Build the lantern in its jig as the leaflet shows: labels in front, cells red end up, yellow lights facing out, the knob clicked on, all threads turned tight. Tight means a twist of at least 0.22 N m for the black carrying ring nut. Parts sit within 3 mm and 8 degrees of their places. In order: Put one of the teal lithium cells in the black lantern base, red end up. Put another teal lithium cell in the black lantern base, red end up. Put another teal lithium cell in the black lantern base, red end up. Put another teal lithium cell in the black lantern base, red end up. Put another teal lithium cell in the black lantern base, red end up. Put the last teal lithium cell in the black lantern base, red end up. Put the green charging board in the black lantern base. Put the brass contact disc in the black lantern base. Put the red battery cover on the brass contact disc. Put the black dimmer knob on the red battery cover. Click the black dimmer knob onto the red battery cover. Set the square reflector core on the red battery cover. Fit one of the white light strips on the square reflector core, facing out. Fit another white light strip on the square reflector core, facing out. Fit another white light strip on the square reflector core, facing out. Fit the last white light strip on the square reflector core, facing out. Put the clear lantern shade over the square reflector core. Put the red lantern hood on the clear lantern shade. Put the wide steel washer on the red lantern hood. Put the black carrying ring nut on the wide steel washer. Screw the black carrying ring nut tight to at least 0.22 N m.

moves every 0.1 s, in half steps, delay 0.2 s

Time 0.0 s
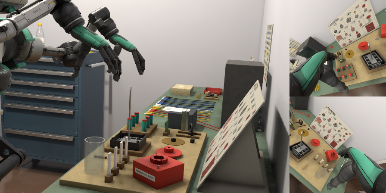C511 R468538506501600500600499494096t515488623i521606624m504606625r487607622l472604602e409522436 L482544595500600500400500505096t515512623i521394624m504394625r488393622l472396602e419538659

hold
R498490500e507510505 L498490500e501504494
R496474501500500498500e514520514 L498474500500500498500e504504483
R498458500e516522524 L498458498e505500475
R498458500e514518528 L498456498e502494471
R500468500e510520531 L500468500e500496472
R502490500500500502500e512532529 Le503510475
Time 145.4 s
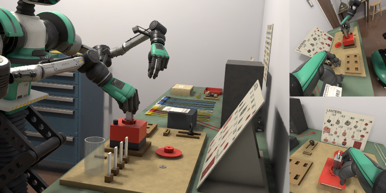C511 R490573555517588543594498466005t515533624i515562625m506544570r490540562l480539556e408537473 L507552638484599495476501597032t515477624i523430626m506429626r490460566l478460560e446543698

hold
R500498500500498500500m500500497r500501498l500501498
R502498499500488500500
R504498499500480500500m500500497r499501498
R504502499500484500500
R502504499m500501498r499501499l500501499
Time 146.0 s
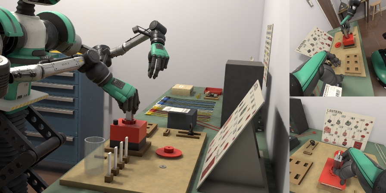C511 R490573555516589544595498469005t515533624i515562625m507544565r491540558l479540552e407537473 L507552638484599495476501597032t515477624i523430626m506429626r490460566l478460560e446543698

R500504500500498500500
hold
Rr500502499
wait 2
R500502500500502500500
R498502501
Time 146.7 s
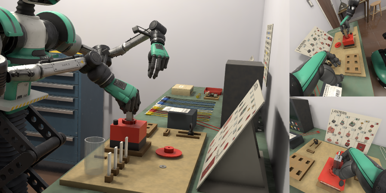C511 R490574555512589545597498477006t515533624i515562625m507545562r490543556l478541551e406536472 L507552638484599495476501597032t515477624i523430626m506429626r490460566l478460560e446543698

R497502503500502500500
R495502504
hold
hold
hold
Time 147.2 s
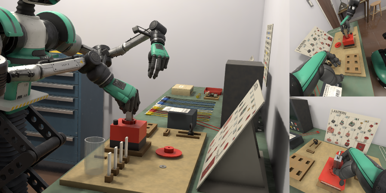C511 R490574555513589545597498475006t515533624i515562625m507545562r490543556l478541551e406537473 L507552638484599495476501597032t515477624i523430626m506429626r490460566l478460560e446543698

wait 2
R500504500
R502510499e502496499
R502514499
R499510498
R497506499
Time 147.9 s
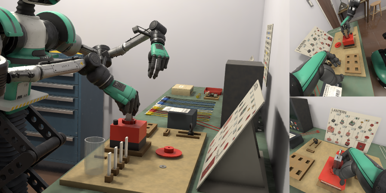C511 R490575555513589545597498476006t515533624i515562625m507545562r490543556l478541551e406537473 L507552638484599495476501597032t515477624i523430626m506429626r490460566l478460560e446543698

R498502501
hold
R500500500
hold
Rt501509498i501492498
Rt500501500i500500501
Rt500499500i500501500
Rt500499500i500501500
Rt500498499i500502499
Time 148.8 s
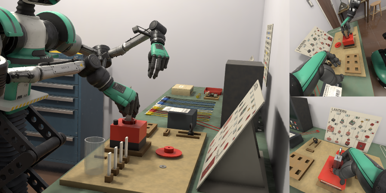C511 R490576555513589545597498475007t515532625i515564626m507545562r490543556l478541551e406537472 L507552638484599495476501597032t515477624i523430626m506429626r490460566l478460560e446543698

Rt500497500i500502500
Rt500492500i500506500m500499504r500499504l500500502
Rt500493500i500504500m500499506l500499503
Ri500503500m500500507r500497504l501498506
Rm500500506r500499505
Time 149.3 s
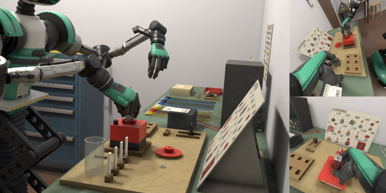C511 R490577555513589545597498475015t515526624i515569626m507544565r490542558l478541552e406537472 L507552638484599495476501597032t515477624i523430626m506429626r490460566l478460560e446543698

R500484500m500500502r500499505l500500503
R500458500m499500502r500500504l500500502
R500430500m499500502l500500502
R499412498
R499418484489488499500m500500502r500500501
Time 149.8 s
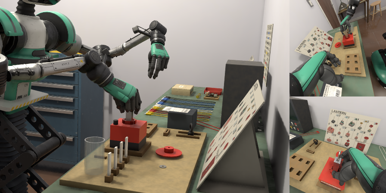C511 R490572555513588545597498475019t515523624i515570626m506544571r490540565l478540558e406536472 L507552638484599495476501597032t515477624i523430626m506429626r490460566l478460560e446543698

R495442459473466496500m500500502
R494478437458446495500
R492508423449434493500
R490528417446428490500
R489536413445426486500
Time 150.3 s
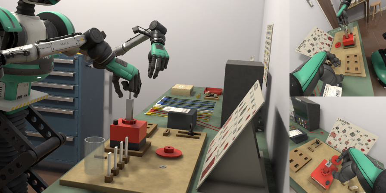C511 R489558546506596528600493501019t515523624i515571626m506543574r490540566l479539559e405528470 L507552638484599495476501597032t515477624i523430626m506429626r490460566l478460560e446543698

R486538412448426481500
R484540411450426474500
R482540411456428468500
R480538412460430462500
R481536416464434461500
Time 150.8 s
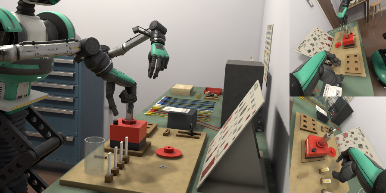C511 R486567522517598488578494563019t515523624i515571626m506543574r490540566l479539559e392525466 L507552638484599495476501597032t515477624i523430626m506429626r490460566l478460560e446543698

R484536423469440464500
R487534428474444466500
R490538444479456473500
R494544462486470482500
R496538482493484492500
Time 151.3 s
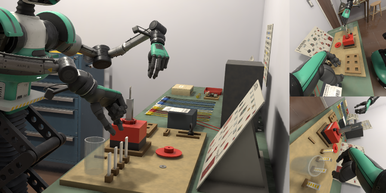C511 R483576502554582482534498594019t515523624i515571626m506543574r490540566l479539559e374521464 L507552638484599495476501597032t515477624i523430626m506429626r490460566l478460560e446543698

R498520492497494497500
R500504500
hold
hold
hold
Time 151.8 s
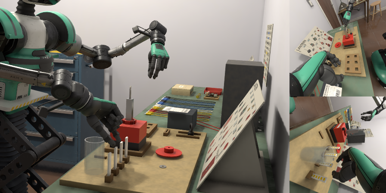C511 R483582499560578484525501597019t515523624i515571626m506543574r490540566l479539559e372521464 L507552638484599495476501597032t515477624i523430626m506429626r490460566l478460560e446543698

hold
R500512500t501503501i500496500
R499526503t501504501i500495500
R498532501t500502500i500498500
R498526501t500506499i500493499m500500499r500500499
R500516500t500502500i500499500m500501500r500501500
Rt500501500r500500501
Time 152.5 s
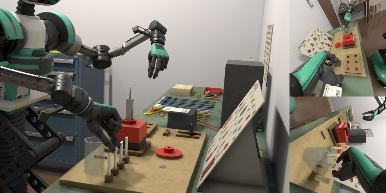C511 R483586499560578484525501597014t515526625i515567626m506543574r490540566l479539559e373522464 L507552638484599495476501597032t515477624i523430626m506429626r490460566l478460560e446543698

Rm500500501r500500501
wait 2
Rt500505500i500494500
hold
Rt500505500i500493500
Rt500505500i501493500
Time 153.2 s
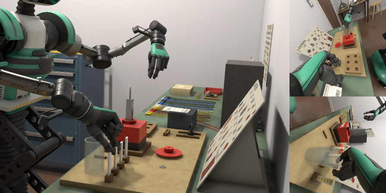C511 R483588499560578484525501597010t515529624i516565626m506543574r490540566l479539559e373523464 L507552638484599495476501597032t515477624i523430626m506429626r490460566l478460560e446543698

Rt500502500
Rt500504499i501494498m500500499r500500499
Rt501509497i501491496m500500497r500500497l500500498
Rt501513495i501489495l501500497
R500488500m500500497r500500497
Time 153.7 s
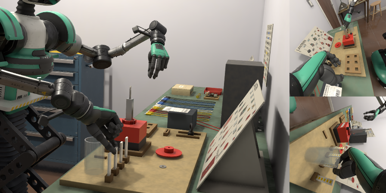C511 R483588499560578484525501597003t515532625i516558627m506543574r490540566l479539559e373523464 L507552638484599495476501597032t515477624i523430626m506429626r490460566l478460560e446543698

R500468500t501513496i502488496m500500497r500500497l501501498
R500450500m500500497r500500497l500500498
R498442501t501512497m500500497r500500497l500500498
R498440501
R501440502m500500497r500501497l500501498
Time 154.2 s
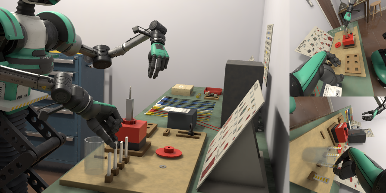C511 R483583499560578484525501597002t515534624i516558626m506544570r490540562l479540556e372521464 L507552638484599495476501597032t515477624i523430626m506429626r490460566l478460560e446543698

R501442510
R500444525m500500497r500501498l500501498
R496446552499500498500
R494450580m500500497r500501498l500501498
R493456601499500498500
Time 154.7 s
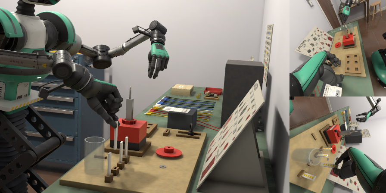C511 R483568501560578484525501597002t515534624i516558626m506544566r490541558l478541553e370519464 L507552638484599495476501597032t515477624i523430626m506429626r490460566l478460560e446543698

R493460609499498498500
R492468612501498496500m500501499r499502499e550506499
R493480614e564510502
R491490616501500496500e573516504
R490502617
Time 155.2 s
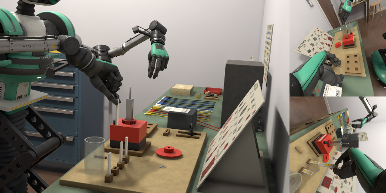C511 R481558525562577484524501597002t515534624i516558626m506544563r490542556l478542551e378520464 L507552638484599495476501597032t515477624i523430626m506429626r490460566l478460560e446543698

R493510609499500498500
R502514598499500498500
R515516571
R528520533
R527516506
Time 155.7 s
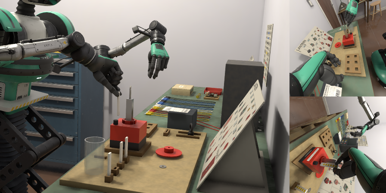C511 R480558553564575483524501597003t515534624i516558626m506545562r490543556l478542551e399527468 L507552638484599495476501597032t515477624i523430626m506429626r490460566l478460560e447543698

R516508497
hold
R500500500
hold
hold
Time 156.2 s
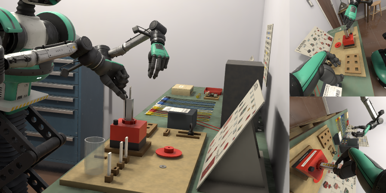C511 R485561557564575484524501597003t515534624i516558626m506545562r490543556l478542551e406530470 L507552638484599495476501597032t515477624i523430626m506429626r490460566l478460560e447543698

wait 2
R500502500501500497500
R503504501
R503506501501498497500
R501504502
R500506500
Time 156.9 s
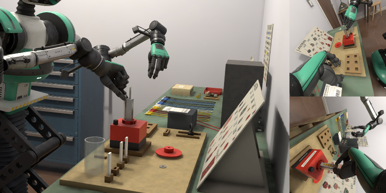C511 R485562557565574484524500597003t515534624i516558626m506545562r490543556l478542551e405530470 L507552638484599495476501597032t515477624i523430626m506429626r490460566l478460560e447543698

R500508500
hold
hold
hold
R500506500501502502500
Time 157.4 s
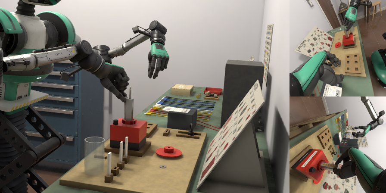C511 R485563557566574485523499597003t515534624i516558626m506545562r490543556l478542551e405531470 L507552638484599495476501597032t515477624i523430626m506429626r490460566l478460560e447543698

R502510499501502504500
R504512499502502506500
R504508499502500506500
R502504499
R501502497501500502500
Rt503512496
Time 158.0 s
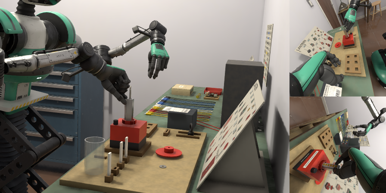C511 R486565557563576485524499597003t515534624i516558626m506545562r490543556l478542551e405531471 L507552638484599495476501597032t515477624i523430626m506429626r490460566l478460560e447543698

hold
R500500500
Rt501506498i501494498
Rt499500500i500499500
Rt500499500i500501500
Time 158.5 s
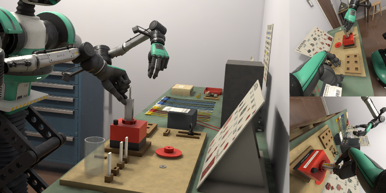C511 R486565557562577485524499597003t515534624i516558626m506545562r490543556l478542551e405531471 L507552638484599495476501597032t515477624i523430626m506429626r490460566l478460560e446543698

R500498500t500499500i500502500
Rt500498500i500502500
Rt500497500i499503500
R500494500t500496500i499505500m500499504r500498504l500499503
R500486500t500499500i499504500
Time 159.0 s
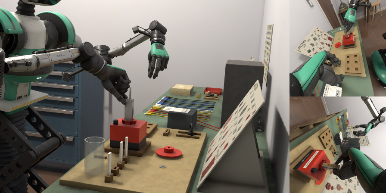C511 R486565557562577485524499597006t515532624i516560626m506545562r490543556l478542551e406531471 L507552638484599495476501597032t515477624i523430626m506429626r490460566l478460560e447543698

R500476500m500499508r500498507l501498506
R500468500m500500505r500500504l500499503
R499450498500502500500i500499499m500500504r500500504l500500503
R499430496502506499500m500500502l500500502
R497426484505522503500m500500502r500500502e506466498
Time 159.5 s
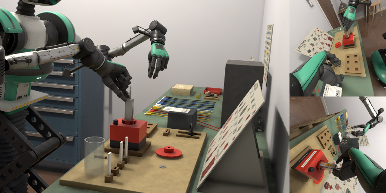C511 R486561557562577485524499597010t515529624i515565626m507544570r490541562l478540556e406530471 L507552638484599495476501597032t515477624i523430626m506429626r490460566l478460560e447543698

R497444465511550507500m500500502r500500502
R500470448516572512500m500500502l501500501
R502490441521582512500r500499501
R501502439521584512500m500500502
R501506437520584510500l500499501
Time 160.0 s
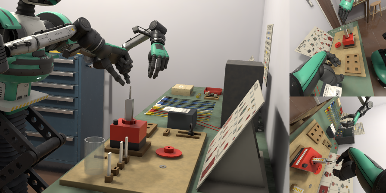C511 R485548551553581474551494586009t515530624i515564625m507544573r490541565l478540558e407524470 L507552638484599495476501597032t515477624i523430626m506429626r490460566l478460560e447543698

R500508435518584511500
R500510435518586509500e523498512
R502512434519586506500
R501512432520586502500
R499518431519586500500
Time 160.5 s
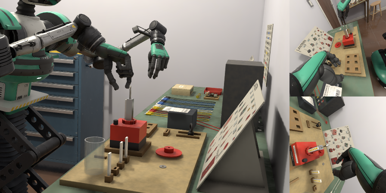C511 R484549534521591463595490529009t515530624i515564625m507543575r490540566l478539560e410525472 L507552638484599495476501597032t515477624i523430626m506429626r490460566l478460560e446543698

R498520429518586498500
R498524429519584494500
R496526430518584490500e498512501
R494530430517584486500e495508497
R494532430516584484500e494492496
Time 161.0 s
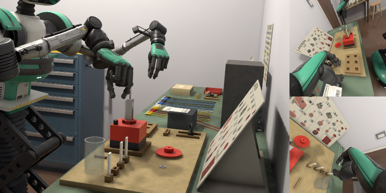C511 R483553518498597475589490456009t515530624i515564625m507543575r490540566l478539560e412528473 L507552638484599495476501597032t515477624i523430626m506429626r490460566l478460560e446543698

R494534430513584483500e491480492
R494534430513584481500e491468492
R493536433513584481500e494470494
R493538433512584479500e494480496
R493546439509576482500e495492497
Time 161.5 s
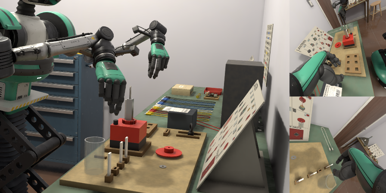C511 R482561502499599490543491410009t515530624i515564625m507543575r490540566l478539560e410525472 L507552638484599495476501597032t515477624i523430626m506429626r490460566l478460560e446543698

R493564452508560487500e496506499
R494572468506540492500
R497566484503520495500
R501544496
R501522502
